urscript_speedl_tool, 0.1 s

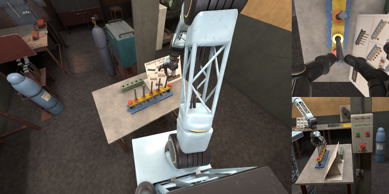R 192 655 692, -3 100 5, -48 -6 88, 16, tips 0 -21 175, 30 95 176, 0 18 178, -30 94 176. Camera 928, 0 82 58, 100 0 0

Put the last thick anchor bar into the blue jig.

speedl(in_tool([0.001, 0.009, -0.137, 0.00, 0.00, 0.00]), a=5)
rq_move(205)
set_thumb([0.000, -0.053, 0.005])
set_index([0.000, 0.085, -0.045])
set_middle([0.000, 0.051, 0.003])
set_ring([0.000, 0.095, -0.055])
